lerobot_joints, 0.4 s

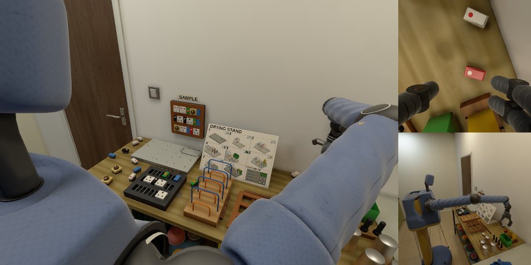R joints 107 33 -131 48 -76 33 130, 972 -557 126, -3 2 -100, 89 -45 -3, 69, tips 0 -47 177, 15 45 178, -15 45 178. Torso joints 691. Base. Camera -18 -268 738, 82 34 -45, 39 -92 2
{"j1.pos": 106.8, "j2.pos": 33.2, "j3.pos": -131.5, "j4.pos": 47.9, "j5.pos": -76.1, "j6.pos": 32.6, "j7.pos": 129.7, "grip.pos": 45, "thumb_x.pos": 0.0, "thumb_y.pos": -46.9, "thumb_z.pos": 176.9, "index_x.pos": 15.2, "index_y.pos": 45.0, "index_z.pos": 177.9, "middle_x.pos": -15.2, "middle_y.pos": 44.7, "middle_z.pos": 178.3, "t1.pos": 690.8, "forward.pos": 0.0, "left.pos": 0.0, "turn_left.pos": 0.0}

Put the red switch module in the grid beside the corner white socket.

{"j1.pos": 100.7, "j2.pos": 32.2, "j3.pos": -127.8, "j4.pos": 42.1, "j5.pos": -74.0, "j6.pos": 30.1, "j7.pos": 138.6, "grip.pos": 46, "thumb_x.pos": 0.0, "thumb_y.pos": -47.5, "thumb_z.pos": 177.0, "index_x.pos": 15.2, "index_y.pos": 45.4, "index_z.pos": 178.0, "middle_x.pos": -15.2, "middle_y.pos": 44.6, "middle_z.pos": 178.4, "t1.pos": 690.9, "forward.pos": 0.0, "left.pos": 0.1, "turn_left.pos": 0.0}
